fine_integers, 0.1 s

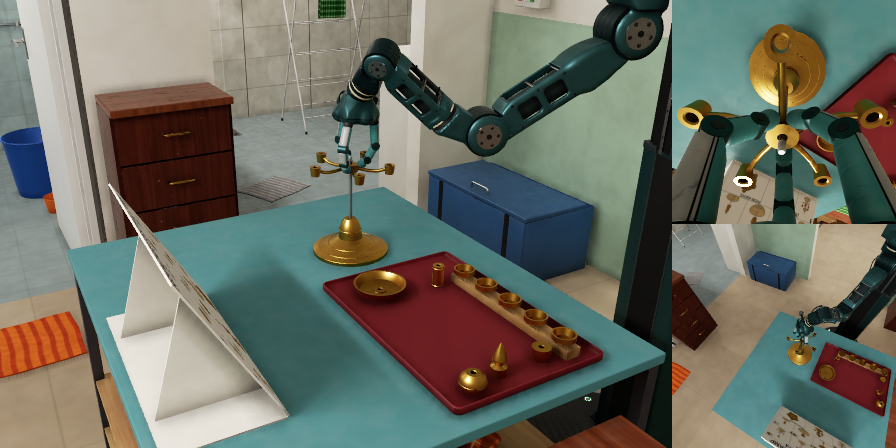R 626 -59 203, 7 3 -100, -49 87 0, 22, tips 0 -14 151, 10 6 151, -28 16 152. Base. Camera 809 1338 677, -9 -91 -40, -99 11 -1
62630,-5860,20300,-7819,29690,232,2250,0,-1398,15062,1039,600,15141,-2829,1634,15167,0,0,0

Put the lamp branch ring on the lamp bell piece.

62611,-5910,18066,-7391,28226,-382,783,0,681,13783,-1675,-608,13239,562,-61,13178,3,0,0
